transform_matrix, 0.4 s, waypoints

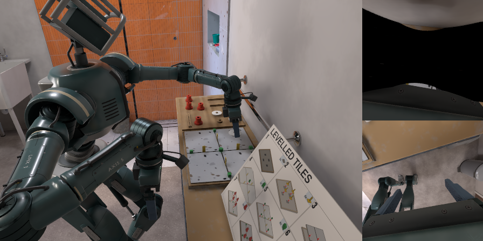R 319 -286 128, -1 0 -100, 16 -99 0, 110. L 558 168 88, 14 1 -99, 7 -100 0, 53. Base. Camera 494 -786 635, -16 87 -46, 99 15 -5
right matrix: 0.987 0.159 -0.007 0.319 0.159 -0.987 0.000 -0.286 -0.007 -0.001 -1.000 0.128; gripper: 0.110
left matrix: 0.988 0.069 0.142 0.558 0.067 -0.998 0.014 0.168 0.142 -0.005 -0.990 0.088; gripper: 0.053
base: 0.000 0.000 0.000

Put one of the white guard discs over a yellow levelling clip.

right matrix: 0.987 0.159 -0.007 0.319 0.159 -0.987 0.001 -0.286 -0.007 -0.002 -1.000 0.129
left matrix: 0.970 0.199 0.142 0.570 0.197 -0.980 0.029 0.125 0.145 0.000 -0.989 0.078; gripper: 0.043
